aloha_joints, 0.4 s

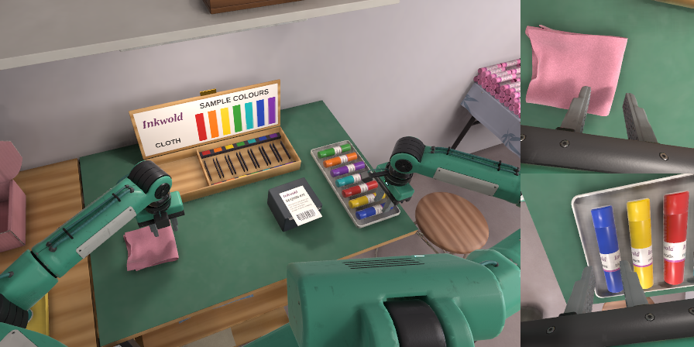R joints 74 91 -81 127 86 -85 -49, 393 -451 57, -1 0 -100, 100 -9 -1, 30. L joints 82 37 -83 104 83 -93 62, 566 140 71, 1 1 -100, -10 -100 -1, 40. Torso joints 527. Camera 42 160 913, 54 -31 -78, -44 -90 4
[1.424, 0.640, -1.450, 1.821, 1.454, -1.632, 1.075, 0.36, 1.283, 1.584, -1.409, 2.213, 1.502, -1.478, -0.850, 0.27, 0.527]

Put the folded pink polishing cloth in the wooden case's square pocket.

[1.359, 0.627, -1.478, 1.785, 1.395, -1.575, 1.045, 0.36, 1.283, 1.585, -1.409, 2.213, 1.502, -1.478, -0.850, 0.27, 0.527]
